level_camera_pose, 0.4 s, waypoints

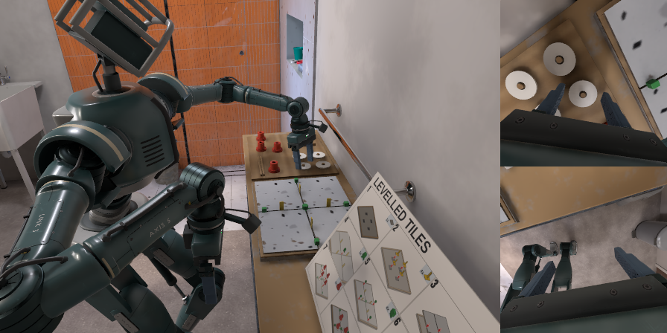R -98 506 520, -1 100 0, 1 0 -100, 110. L 171 597 1161, 11 99 -9, -67 1 -74, 68. Base. Camera 635, -2 46 89, 100 5 0
R475627380499600500501500400110 L543649540511599491433501426068 B500500500

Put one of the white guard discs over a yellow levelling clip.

L543651540
